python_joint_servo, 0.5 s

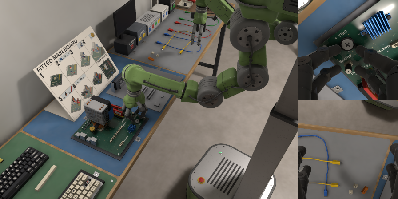R joints 6 -19 77 57 113 156 -3, 479 -236 160, 0 0 -100, -34 94 0, 126, tips 18 -74 147, 18 74 147, -18 74 147, -18 -74 147. L joints 26 -17 51 69 139 125 -5, 441 360 34, 6 -2 -100, 42 91 1, 22, tips 18 19 147, 18 -19 147, -18 -19 147, -18 19 146. Torso joints 748. Base. Camera -148 957 930, 46 -56 -69, -78 -63 -2
right.servo_j([0.097, -0.325, 1.348, 0.998, 1.972, 2.721, -0.045])
right.gripper.move(0.126)
right.move_thumb(0.018, -0.074, 0.147)
right.move_index(0.018, 0.074, 0.147)
right.move_middle(-0.018, 0.074, 0.147)
right.move_ring(-0.018, -0.074, 0.147)
left.servo_j([0.453, -0.294, 0.897, 1.204, 2.418, 2.187, -0.081])
left.gripper.move(0.022)
left.move_thumb(0.018, 0.019, 0.147)
left.move_index(0.018, -0.019, 0.147)
left.move_middle(-0.018, -0.019, 0.147)
left.move_ring(-0.018, 0.019, 0.146)
torso.move(0.748)
base.move(0.000, 0.000, 0.000)

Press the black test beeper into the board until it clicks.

left.servo_j([0.427, -0.266, 0.966, 1.132, 2.297, 2.311, -0.143])
